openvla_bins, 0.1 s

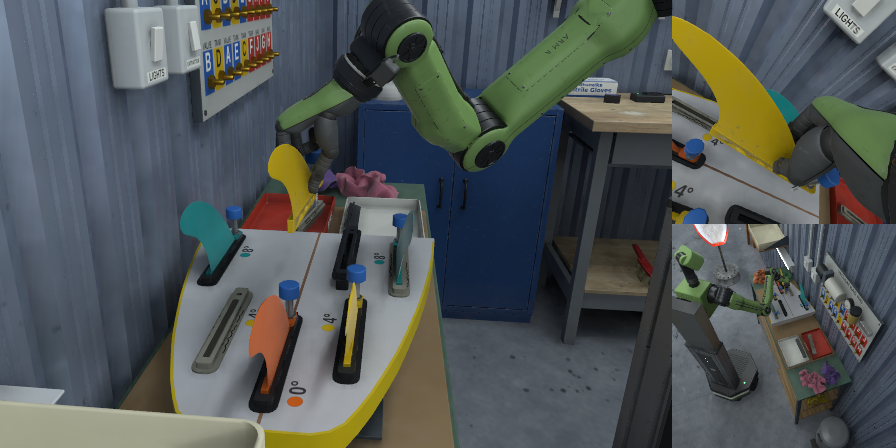R -39 -53 777, -2 92 40, -98 -9 15, 0, tips 16 39 123, 24 54 126, 6 52 125, -10 43 56. Base. Camera 485, 1 -93 -36

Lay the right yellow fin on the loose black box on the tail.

128 128 128 128 128 128 0 128 128 128 128 128 128 128 128 128 128 128 128 128 128 127
